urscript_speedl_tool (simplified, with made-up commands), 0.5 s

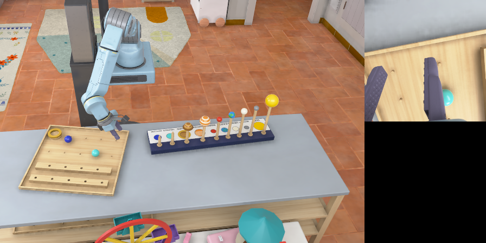R -226 1078 1146, 42 91 -3, -5 -1 -100, 46. Camera 1199, 3 65 76, 100 -5 0

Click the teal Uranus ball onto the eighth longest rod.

speedl(in_tool([-0.197, 0.063, -0.026, 0.00, 0.00, 0.00]), a=5)
rq_move(90)
